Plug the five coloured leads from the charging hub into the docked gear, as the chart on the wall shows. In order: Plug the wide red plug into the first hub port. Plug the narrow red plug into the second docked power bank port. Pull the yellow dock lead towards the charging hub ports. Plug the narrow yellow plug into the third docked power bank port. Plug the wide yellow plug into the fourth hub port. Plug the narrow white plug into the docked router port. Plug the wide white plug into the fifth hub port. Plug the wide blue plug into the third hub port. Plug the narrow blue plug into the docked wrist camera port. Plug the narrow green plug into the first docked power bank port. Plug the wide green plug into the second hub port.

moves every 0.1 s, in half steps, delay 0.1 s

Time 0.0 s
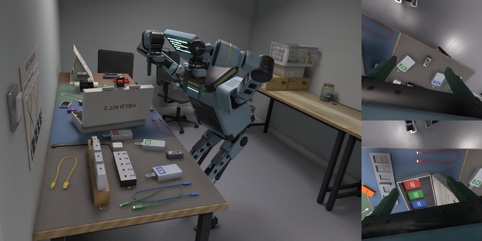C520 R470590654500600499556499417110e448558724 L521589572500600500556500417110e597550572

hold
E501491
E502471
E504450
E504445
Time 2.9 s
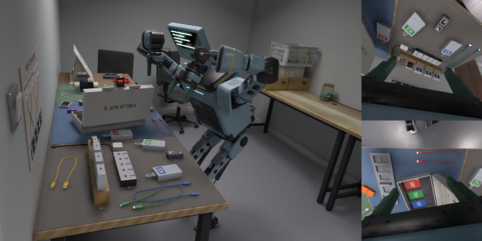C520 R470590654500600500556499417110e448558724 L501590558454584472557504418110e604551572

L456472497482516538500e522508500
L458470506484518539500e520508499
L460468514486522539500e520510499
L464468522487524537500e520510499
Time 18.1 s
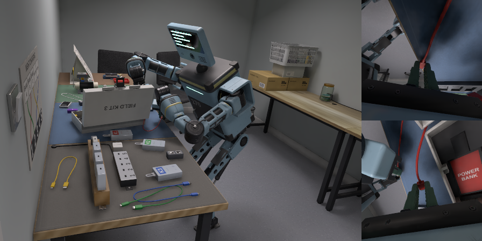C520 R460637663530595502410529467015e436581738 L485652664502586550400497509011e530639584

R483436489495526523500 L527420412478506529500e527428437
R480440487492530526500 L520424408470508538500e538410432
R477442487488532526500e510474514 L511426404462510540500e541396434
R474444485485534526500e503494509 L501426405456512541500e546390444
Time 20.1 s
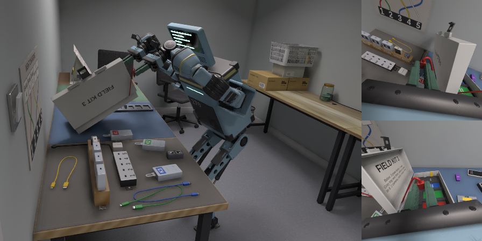C520 R425571636430553452442498582015e443565733 L451571582429552452445501583011e547574568

R493482496 L493484488
hold
hold
R499498502
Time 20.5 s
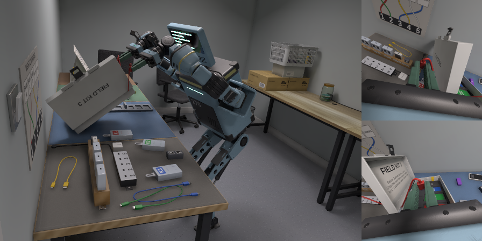C520 R423567634428550452444500583015e444564731 L448567579428551452445500583011e546573568

L502498501
R502502504 L505502503
R507508507 L511508505
R513516513 L521516509
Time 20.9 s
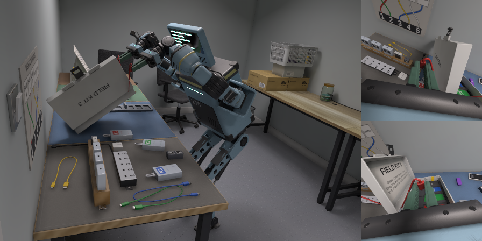C520 R424567635428550452444499583015e444564731 L449567579428550452445500583011e546574568

R515522517 L527524513
R517528521 L532532517
R520534525 L536538519
R520540528 L539542521
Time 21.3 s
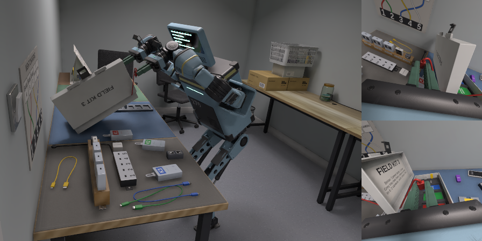C520 R427573638428550451444499583015e443566734 L455573582428550452444500583011e549576566

R522542529 L538546523
R519544529 L538548523
R517546528 L537550520
R516546527e495514523 L534550520
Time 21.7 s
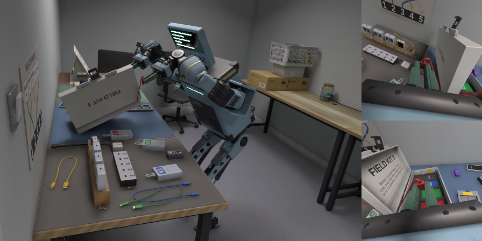C520 R431583644429550451443499582015e440570739 L463583587428550452445500583011e553580562

R516546527e496514521 L534550520e512514489
R514546526e494518520 L533550519e511512491
R511546524e493518517 L529550517
R509542523 L524546514
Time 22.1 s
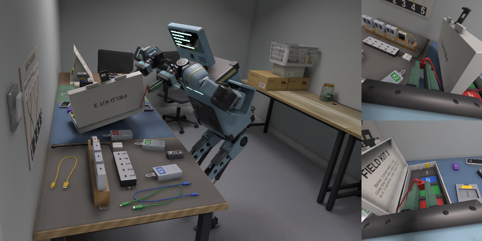C520 R435594649429550451443499582015e439574743 L470594592428550452445500583011e556584560

R510540521 L522544514
R508538517 L514540514
R507534514497502501500 L511536512
R506528513 L509530511
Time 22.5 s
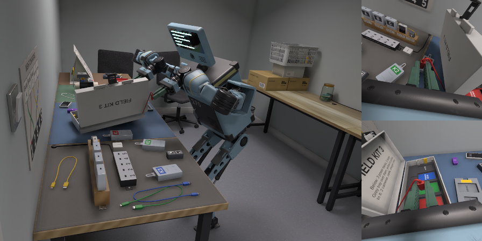C520 R437603653429551451443499582015e438578746 L474604595428550452445500583011e556588558

R506522513 L508526510
R505520511 L504522508
R503518509 L506520506
R502516508 L506518506
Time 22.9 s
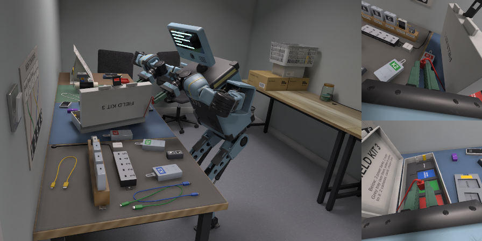C520 R438609655429550451444500583015e437581747 L475609597428551452445500583011e555592558

R502514508 L504516505
R501514506e499500504 L502516504
R501512506 L502514504
R499510504 L502514504
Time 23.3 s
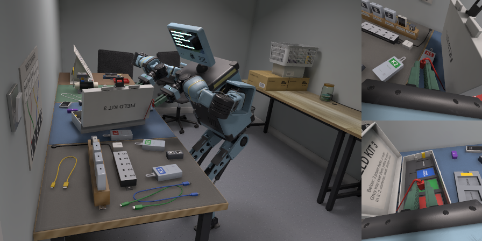C520 R439613656429550451444500583015e436583747 L476613598428551452445500583011e555594558

R499512504 L502514501
R499516502 L500516500
R500516500 L500516500e499504502
R502512501 L500512500
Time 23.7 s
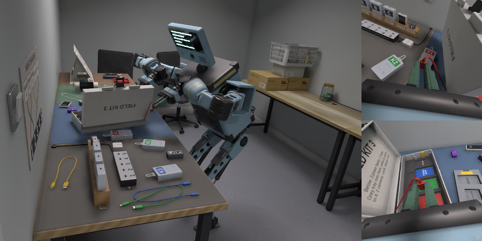C520 R438615656428550452444500583015e436584747 L476616598428550452444500583011e554596558

R503506499 L500506500
hold
hold
R507508504503500495500 L507508507503500495500
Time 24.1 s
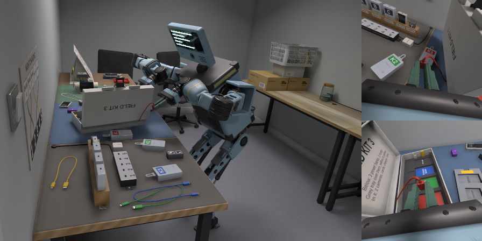C520 R439617656428550452444500583015e436585747 L476617598428550452444500583011e554596558

R515518510508500488500 L516518513507500490500
R523528515511500483500 L521526519511500483500
R531532518513500480500 L528532523514500478500
R538536523517500475500 L535536528515500477500
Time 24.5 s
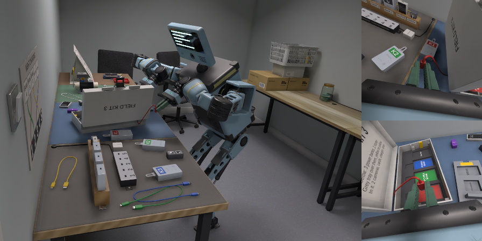C520 R443621659433559455444500583015e436586747 L480622601433560456444499583011e554597558

R543538526518500473500 L540536531517500475500e492498504
R546536528518500473500e501496498 L545534534517500471500e497476505
R549534530519500472500 L546532535517500471500e495478504
R553530533519500472500 L548530539519500472500e495482504
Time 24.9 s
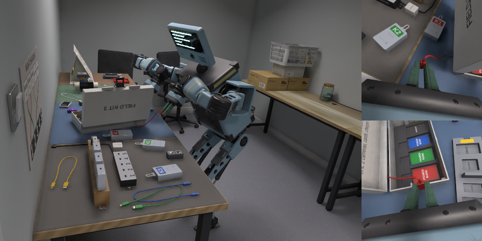C520 R452629665447576464444500583015e436586746 L489629608447577464444500583011e552596559

R553528533518500473500e499500497 L548528539519500472500e498476503
R551524531518500473500e501500496 L550522538518500473500e498480503
R552520534518500473500e501500498 L550518538517500475500e495496504
R550514533517500475500e502502494 L548514536515500477500e492502504
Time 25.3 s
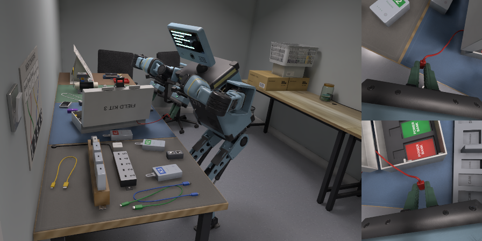C520 R464635672464590475444500583015e436586746 L499635617464590476444500583011e551591560

R548512529515500477500 L546512535515500477500
R544510527514500478500 L541510532514500478500
R541508525512500482500 L539508528513500480500
R534504520510500485500 L532504524510500485500
